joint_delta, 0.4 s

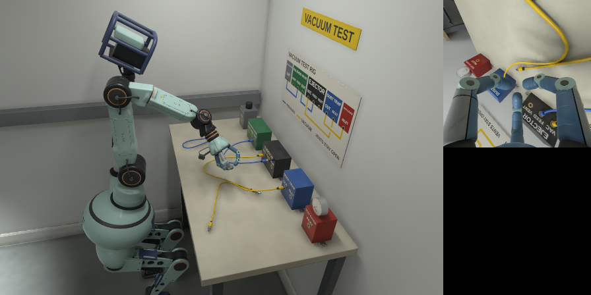R joints 4 -20 126 -53 39 -41, 403 -158 107, 44 -55 -71, 39 83 -41, 21, tips 0 -18 133, 16 9 133, -16 9 132. Torso joints 58. Base. Camera 75 -1175 911, 22 81 -55, 97 -25 2

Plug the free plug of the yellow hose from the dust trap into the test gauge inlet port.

R541507498514546963500t500500500i501500500m500500500 B500500500
